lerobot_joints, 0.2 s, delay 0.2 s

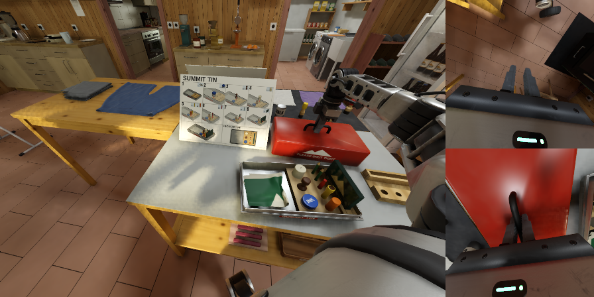R joints 70 69 -66 47 -99 89 103, 429 -622 95, 0 0 -100, -81 59 0, 11. L joints 121 85 -112 127 -82 96 -71, 320 340 187, 0 0 -100, -92 39 0, 18. Torso joints 393. Base. Head -24 43. Camera 116 -34 472, 67 -30 -68, -41 -91 0
{"right_j1.pos": 69.9, "right_j2.pos": 68.6, "right_j3.pos": -65.9, "right_j4.pos": 47.2, "right_j5.pos": -98.7, "right_j6.pos": 88.8, "right_j7.pos": 103.4, "right_grip.pos": 10, "left_j1.pos": 121.4, "left_j2.pos": 84.6, "left_j3.pos": -112.1, "left_j4.pos": 126.6, "left_j5.pos": -82.2, "left_j6.pos": 95.6, "left_j7.pos": -70.9, "left_grip.pos": 16, "t1.pos": 393.4, "forward.pos": 0.0, "left.pos": 0.0, "turn_left.pos": 0.0, "pan.pos": -24.3, "tilt.pos": 43.0}

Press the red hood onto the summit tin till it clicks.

{"right_j1.pos": 77.2, "right_j2.pos": 69.3, "right_j3.pos": -64.8, "right_j4.pos": 48.4, "right_j5.pos": -102.0, "right_j6.pos": 96.6, "right_j7.pos": 103.5, "right_grip.pos": 0, "left_j1.pos": 121.4, "left_j2.pos": 84.6, "left_j3.pos": -112.1, "left_j4.pos": 126.7, "left_j5.pos": -82.2, "left_j6.pos": 95.6, "left_j7.pos": -70.9, "left_grip.pos": 16, "t1.pos": 393.5, "forward.pos": 0.0, "left.pos": 0.0, "turn_left.pos": 0.0, "pan.pos": -24.3, "tilt.pos": 43.0}
